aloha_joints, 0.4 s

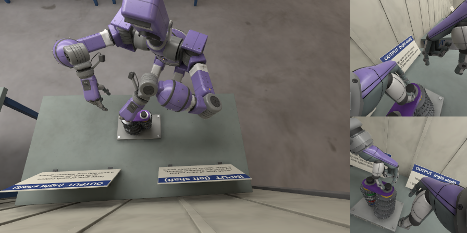R joints 123 44 -49 113 -95 92 -130, 500 -84 243, -9 24 -97, 93 35 0, 43, tips 15 7 125, 15 87 126, 6 43 74, -10 40 66. L joints 128 36 -62 113 76 -88 65, 515 24 220, -6 -25 -97, -97 23 0, 12, tips 16 -29 124, 15 -66 125, 7 -45 62, -10 -43 56. Torso joints 277. Base. Camera 711 290 944, -35 -8 -93, -36 93 6
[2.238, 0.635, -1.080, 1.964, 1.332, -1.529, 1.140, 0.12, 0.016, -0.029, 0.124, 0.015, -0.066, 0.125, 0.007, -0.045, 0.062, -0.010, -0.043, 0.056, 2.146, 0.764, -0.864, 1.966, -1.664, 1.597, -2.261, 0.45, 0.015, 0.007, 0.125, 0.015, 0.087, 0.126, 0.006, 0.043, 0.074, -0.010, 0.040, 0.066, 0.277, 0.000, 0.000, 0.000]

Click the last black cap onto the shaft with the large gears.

[2.216, 0.638, -1.090, 1.979, 1.310, -1.516, 1.148, 0.00, 0.022, -0.070, 0.103, 0.023, -0.027, 0.104, 0.007, -0.045, 0.063, -0.010, -0.043, 0.056, 2.145, 0.764, -0.864, 1.963, -1.664, 1.596, -2.264, 0.45, 0.015, 0.007, 0.125, 0.015, 0.087, 0.126, 0.006, 0.043, 0.074, -0.010, 0.040, 0.065, 0.277, 0.000, 0.000, 0.000]
